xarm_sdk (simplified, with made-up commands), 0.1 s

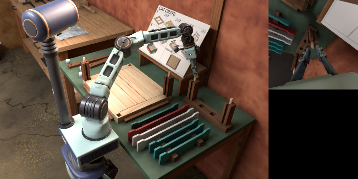R 700 -3 231, 24 -24 -94, 71 70 0, 25. Base. Camera -301 -827 1001, 45 67 -58, 83 -56 0
arm.set_servo_cartesian([700.0, -3.3, 230.9, 179.9, 19.9, 134.8])
arm.set_gripper_position(155)
base.move(0.0, 0.0, 0.0)

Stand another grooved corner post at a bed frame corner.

arm.set_servo_cartesian([699.5, -4.1, 209.9, 179.9, 19.9, 134.3])
base.move(0.0, 0.2, 0.0)
